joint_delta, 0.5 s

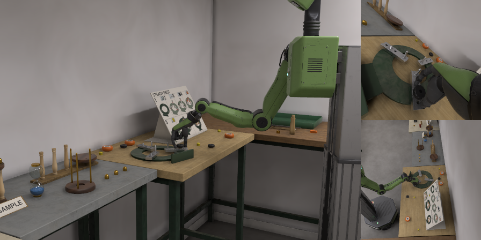R joints 20 5 88 -72 8, 600 -201 37, 0 0 -100, 99 -14 0, 14, tips -5 26 125, 33 65 126, 7 44 67, -10 42 60. Torso joints 816. Base. Camera 377 1797 537, 11 -98 -18, -99 -11 1

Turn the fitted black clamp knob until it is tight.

R500500500500500486t516515500i491484496m500500502r500500501 B500500500
